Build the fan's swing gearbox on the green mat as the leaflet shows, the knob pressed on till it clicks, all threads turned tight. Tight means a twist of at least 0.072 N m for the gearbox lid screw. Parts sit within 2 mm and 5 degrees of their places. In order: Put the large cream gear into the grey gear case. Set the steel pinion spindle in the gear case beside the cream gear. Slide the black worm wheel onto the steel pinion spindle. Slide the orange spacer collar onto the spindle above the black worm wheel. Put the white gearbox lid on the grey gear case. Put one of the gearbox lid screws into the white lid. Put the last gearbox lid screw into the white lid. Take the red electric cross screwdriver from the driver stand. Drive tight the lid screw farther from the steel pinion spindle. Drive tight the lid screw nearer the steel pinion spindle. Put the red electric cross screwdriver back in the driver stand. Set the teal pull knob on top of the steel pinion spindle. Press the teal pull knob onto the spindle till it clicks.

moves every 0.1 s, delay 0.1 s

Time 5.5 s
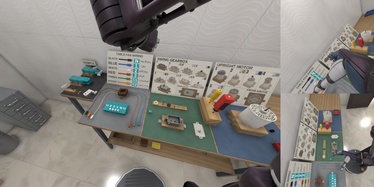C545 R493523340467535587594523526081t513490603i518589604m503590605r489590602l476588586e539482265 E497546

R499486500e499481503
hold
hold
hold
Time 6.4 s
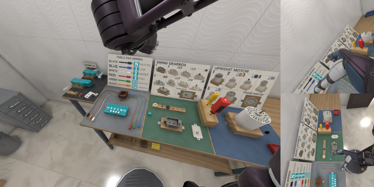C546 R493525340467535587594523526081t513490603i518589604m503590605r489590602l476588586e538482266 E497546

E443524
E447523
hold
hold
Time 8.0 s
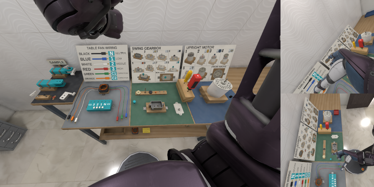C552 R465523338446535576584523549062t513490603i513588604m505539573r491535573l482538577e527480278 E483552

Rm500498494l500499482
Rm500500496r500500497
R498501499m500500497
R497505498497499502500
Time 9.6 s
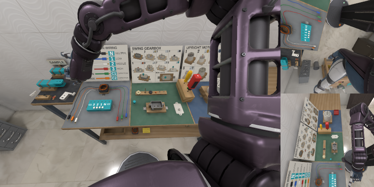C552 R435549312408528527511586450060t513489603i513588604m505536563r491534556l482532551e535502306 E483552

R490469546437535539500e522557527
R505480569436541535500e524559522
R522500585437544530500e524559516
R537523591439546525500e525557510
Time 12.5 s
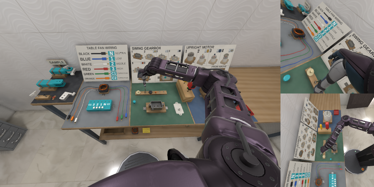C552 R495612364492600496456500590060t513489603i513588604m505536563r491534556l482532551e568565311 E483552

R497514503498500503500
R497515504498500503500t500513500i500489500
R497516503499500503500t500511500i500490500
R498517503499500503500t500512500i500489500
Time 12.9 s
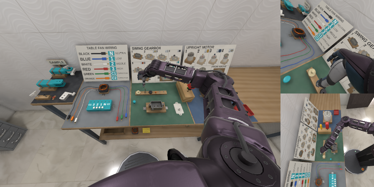C552 R495617366489599494456500590043t513500605i513576606m505536563r491534556l482532551e567568311 E483552

R498517504499500504500t500513500i500489500
R498516504498500504500t500510500i500488500
R497516504498500503500t500508500i500494500
R497517503499500503500t500501500
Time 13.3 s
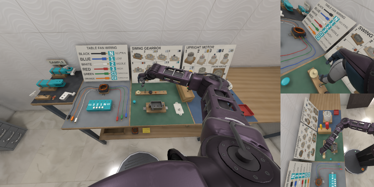C552 R494625368484598491455500590020t513516605i513561606m505536563r491534556l482532551e565572311 E483552

R498517503499500503500t501510498i502487497m500500499r500500499l501501499
R498516503499500503500t500503500i500498500m500501500
R498514503499500503500t501513497i502487496m500500499r500500499
R498512503499500503500t499499501i499505501m500500501
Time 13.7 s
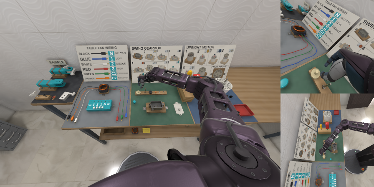C552 R493632369479597489455500589008t513524604i514551604m505537562r491534555l482533550e563575311 E483552

R499507501
hold
hold
Rt500499500
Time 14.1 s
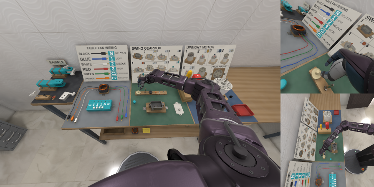C552 R492635370477597488455500589010t513523605i513556605m505537563r492534555l482533550e561577310 E483552

Rm500500499r500500501
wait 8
R498504498
R496510497
R494517496
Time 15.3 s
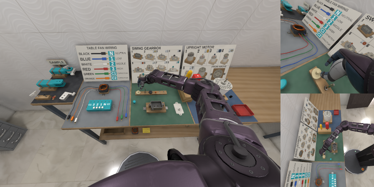C552 R492636370477597488455500589011t513523605i513556605m505537562r492534556l482533550e561577310 E483552

R493520496
R494518496
R496513497
R498506498
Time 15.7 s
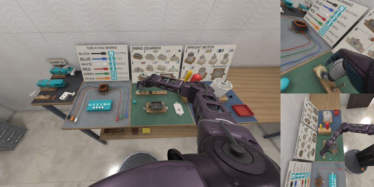C552 R490644369477597488455500589011t513523605i513556605m505537562r492534556l482533550e558581310 E483552

hold
hold
Rt500506500i500495500
hold
Ri500495500
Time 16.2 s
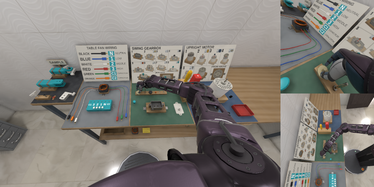C552 R490645369477597488455500589010t513524605i513555605m505537562r492534556l482533550e558582310 E483552

Rt500505500i500494500
Rt500501500
Rt500501500
Rt501506498i501495498m500500499r500500499
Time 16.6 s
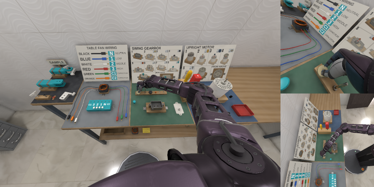C552 R490645369477597488455500589003t513528605i513550606m505537562r492534556l482533550e558582310 E483552

Rm500500498r500500497l500500498
Rt501509498i501494498m500500497
Rt500507498l500500498
Rm500500498r500500498l500500498
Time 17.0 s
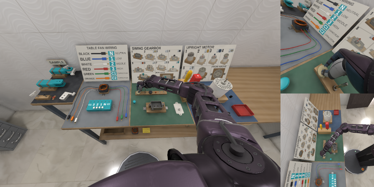C552 R490645369477597488455500589002t513529605i513549606m506537560r492534554l482533548e558582310 E483552

Rm500500498
hold
hold
R500493499e502493502
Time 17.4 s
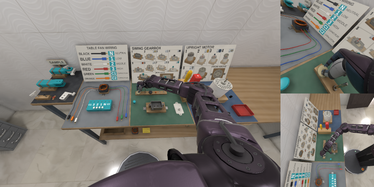C552 R490645369477597488455500589001t513529605i513549606m506537558r492534552l482533546e558582310 E483552

R500484499
R502469496
R508460491
R520463480
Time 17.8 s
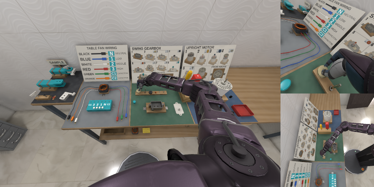C552 R491637368477597489455500589001t512529605i513549606m506537558r492534552l482533546e560579310 E483552

R532475468
R540488460
R542496458
R542499457
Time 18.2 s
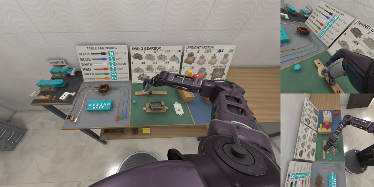C552 R502628358477597489455499590001t512529605i513549606m506537558r492534552l482533546e576573303 E483552

R541500458
R538502461
R533505466
R522512477
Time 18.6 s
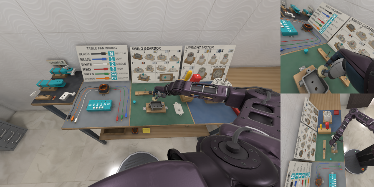C552 R520628339477597489455499590001t512529605i513549606m506537558r492534552l482533546e592566288 E483552

R511518487
R504519495
R500516499t502506498r500501499
R499510500
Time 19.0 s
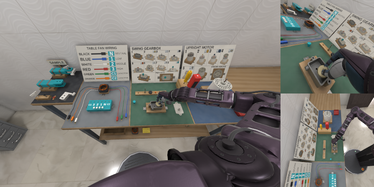C552 R525635335477597488455500589001t512529605i513549606m506537558r492534552l482533546e595564283 E483552

hold
R499500499
hold
hold
hold
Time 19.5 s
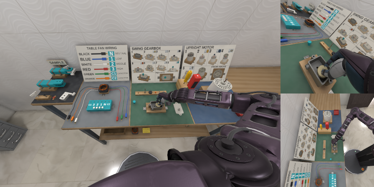C552 R525637335477597488455500589001t513529604i513549606m506537558r492535551l482533546e595566284 E483552

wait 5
R499500500
hold
hold
hold
R499501500501500500500
R500502499504500501500
R500502499505500501500
R499502498504500501500
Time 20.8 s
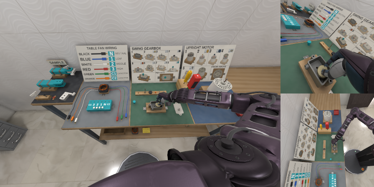C552 R525638335476597490455498589001t513529604i513549606m506537558r492535551l482533546e595566283 E483552

R499503499502500501500
R499503499
R499503500
R499503500
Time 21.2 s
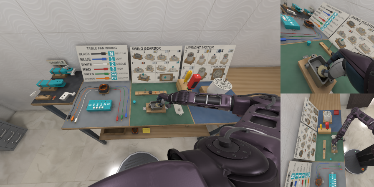C552 R525639335475597494455494589001t513529604i513549606m506537558r492535551l482533546e595567283 E483552

R499503500
R499504499
R499505499t500506499i501493498
R500505500
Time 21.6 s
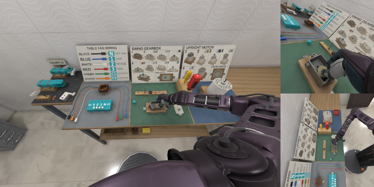C552 R525640335475597494455494589001t513529604i513549606m506537558r492535551l482533546e595568283 E483552

R500503500
hold
R499500500
hold
hold
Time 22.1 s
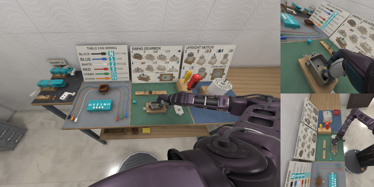C552 R525641335475597494455494589002t513529605i513549606m506537558r492535551l482533546e595568283 E483552

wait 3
R499500499t500504499i501496499
Rt500501500i500499500
Rt500498500i500502500
Rt500496500i499503500
Rt500494499i499506499m500500501r500500501l500500501
Rt500496499m500500502r500500502
Rt500499500i500503500r500499503
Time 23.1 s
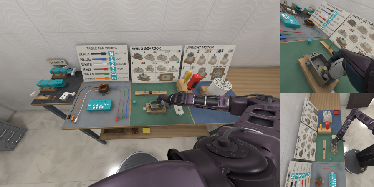C552 R525641335475597494455494589008t513524605i513553605m506537558r492535551l482533547e594568283 E483552

Rm500500502l500500501
R499497500m500500502r500500502l500500501
R499492500i500499500r500500502l500500501
R498484502500501500500t500501500i500498500m500500502l500500501
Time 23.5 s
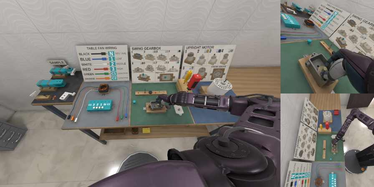C552 R525641335475597494455494589010t513524605i513555606m506537561r492534554l482533548e595568283 E483552

R495474509500502500500l500500501
R489472519499503501500l501499502
R481482533497505502500
R476493544496506502500
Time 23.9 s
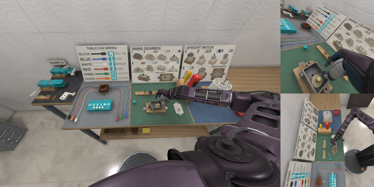C552 R522631341474596494458494591008t513524605i513554606m506537562r492534556l482533550e594566284 E483552

R473497550496507502500
R474497549497507503500
R476497545497507503500
R480497537498506502500
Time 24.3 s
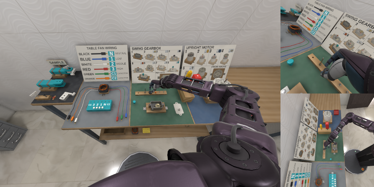C552 R512630360469595491467499594008t513524605i513554606m506537562r492534556l482532550e583572296 E483552

R486498525499504501500e479502517
R492499515500503500500
R497499506
hold
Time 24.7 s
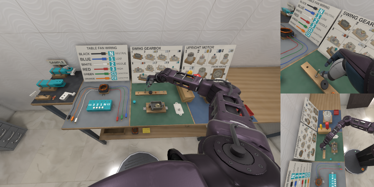C552 R507629370467594490472500596008t513524605i513554606m506537562r492534556l482532550e574574304 E483552

hold
hold
hold
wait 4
R497504499
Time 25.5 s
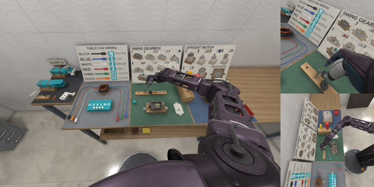C552 R507629370468594491472500596008t513524605i513554606m506537562r492534556l482532550e574574304 E483552

R495510498
R493516498
R492519497
R493517497
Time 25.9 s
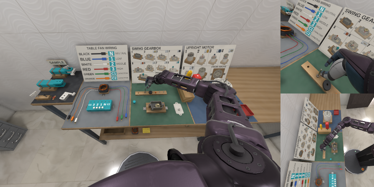C552 R505634370467594491472500596008t513524605i513554606m506537562r492534556l482532550e572576305 E483552

R495512498
R497506498
hold
hold
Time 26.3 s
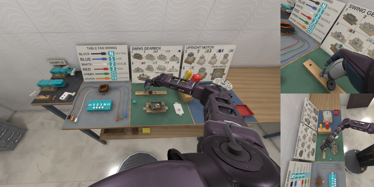C552 R504639369468594491472500596008t513524605i513554606m506537562r492534556l482532550e570579305 E483552

Rt500506500i501494500
hold
Rt500506500i501493500
Rt499506499i500493499
Rt499506499i500494499
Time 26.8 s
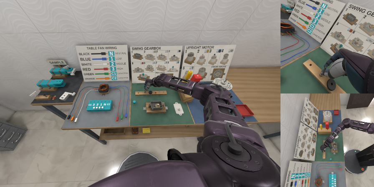C552 R504639369468594491472500596000t513530605i514548606m506537562r492534556l482532550e570579305 E483552

Rt500503499i500496499
Rt501506498i501494498m500500498r500500498l500501498
Rm500500497l500500498
Rt501507498i501493498r500500497l500500498
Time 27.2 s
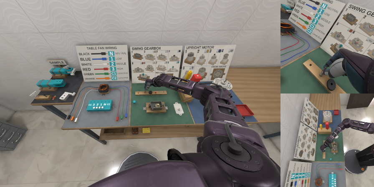C552 R504639369468594491472500596000t513531605i514546606m506537562r492534555l482533550e570579305 E483552

Rm500500497l500500498
R499496499
R499491499r500501498
R500480498
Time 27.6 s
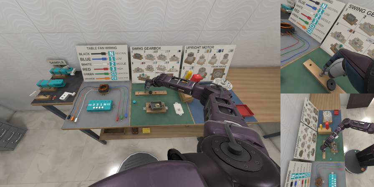C552 R504638369468594491472500596000t513531605i514546606m506537558r492534552l482533547e570579305 E483552

R501468496m500500499l500501499
R502465492500498500500
R505470486500494500500
R508479480500489500500
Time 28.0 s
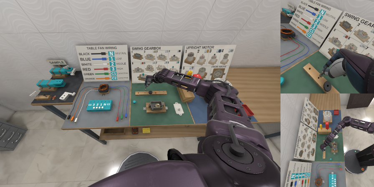C552 R504629369467594491472500596000t513531605i514546606m506537557r492535551l482534546e574574304 E483552

R511487475500484500500
R512494470499482500500
R514497467499481500500
R514499465500480501500
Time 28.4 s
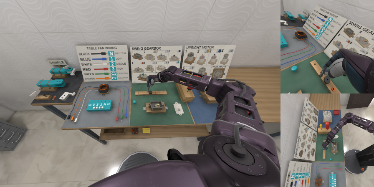C552 R509621358470594485454500589000t513531605i514546606m506537557r492535551l482534546e581569299 E483552

R515500465500480501500
R514501465499480500500
R514502466499481500500
R511506472499484500500
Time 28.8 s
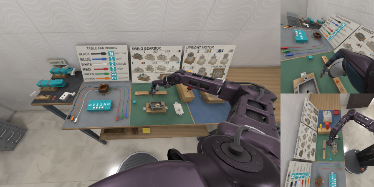C552 R515621344475594477431500573000t513531605i514546606m506537557r492535551l482534546e588566293 E483552

R508512480500489500500
R504516489500494500500
R501516495
R499512498
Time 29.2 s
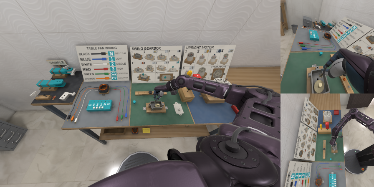C552 R519626335479594473420499560000t513531605i514546606m506537557r492535551l482534546e591566289 E483552

hold
hold
hold
hold
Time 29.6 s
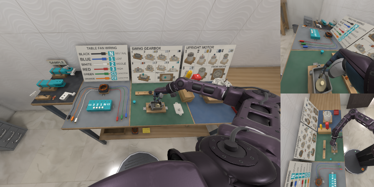C552 R519629335479594473420500560000t513531605i514546606m506537557r492535551l482534546e591568289 E483552

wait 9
R499501499
R500503499501500501500
R500504499502500503500
R500505498503500503500
R499505498502500503500
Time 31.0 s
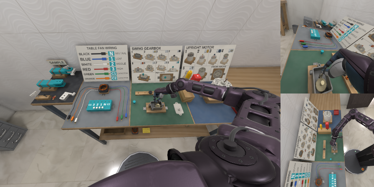C552 R519630335477594474420497560000t513531605i514546606m506537557r492535551l482534546e591568288 E483552

R499503499
R499502499
R499501499501500500500e500497501
R499501499
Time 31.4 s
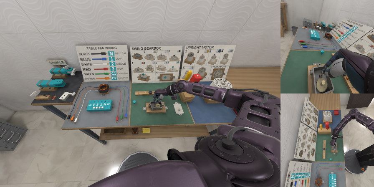C552 R519631335475594476420494560000t513531605i514546606m506537557r492535551l482534546e591569288 E483552

R499501500
R499502499
R499502499
hold
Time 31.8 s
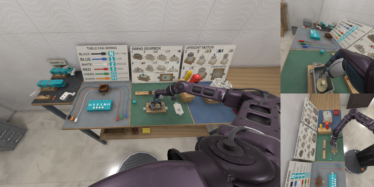C552 R519632335475594476420494560000t513531605i514546606m506537557r492535551l482534546e591568288 E483552

R499501500
R499502499
R499503499
R499504499
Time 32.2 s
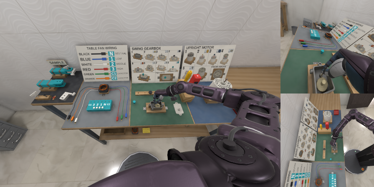C552 R519633335475594476420494560000t513531605i514546606m506537557r492535551l482534546e591569288 E483552

R499504500
R499503499
R499502499
hold
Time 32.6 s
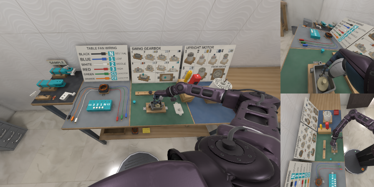C552 R519635335475594476420494560000t513531605i514546606m506537557r492535551l482534546e591569288 E483552

R499499500
hold
hold
R499500499
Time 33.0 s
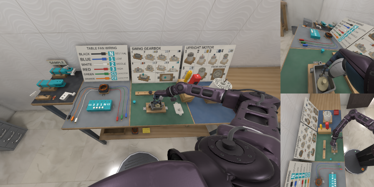C552 R519635335475594476420494560000t513532605i514546606m506537557r492535551l482534546e591569288 E483552

hold
hold
Rt501504499i501495499
Rt500501500i500499500
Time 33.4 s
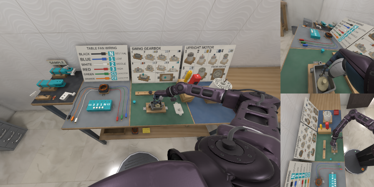C552 R519635335475594476420494560000t513532605i514546606m506537557r492535551l482534546e591569288 E483552

Rt500498500i500502500
Rt500496500i499504500
Rt500494500i499509500m500500501
Rt500494499i499511499m500500503r500500502l500500501
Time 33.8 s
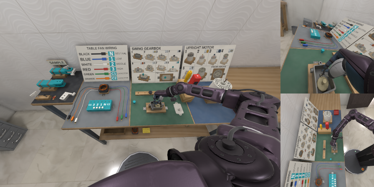C552 R519635335475594476420494560000t513529605i514546606m506537557r492535551l482534546e591569288 E483552

Rt500498500i500506499m500500504
Rt500501500i500501499m500500502l500500502
R499498499m499500502r500500502
R499492499
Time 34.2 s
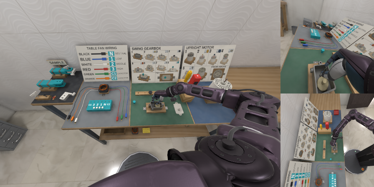C552 R519635335475594476420494560007t513525605i513554605m506537560r492535553l482534547e591569288 E483552

R499484501500501500500t500492500i500508500m500500502l500500501
R498477507500504499500t500486500i500514500r500499501
R498479517500509498500m500500501
R498495530500518497500r500499501l501499502
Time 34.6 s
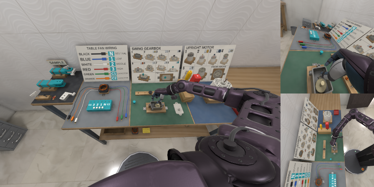C552 R519629336475594477421494562016t513520605i513560605m505537562r492534554l482534549e592567288 E483552

R497511541500525496500
R496520547500528496500l500499501
R496521547500528496500
R497520545500527496500
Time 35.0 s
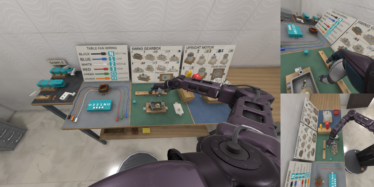C552 R518631351473595484444498583027t513512605i513567605m505537562r492533555l482533550e587570294 E483552

R497518540501524496500
R498513529501518496500
R499509517501511497500
R500504507501505499500
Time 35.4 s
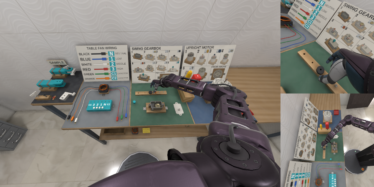C552 R517638368474596492473501596027t513512605i513567605m505537562r492533555l482533550e577576300 E483552

hold
hold
hold
hold
hold
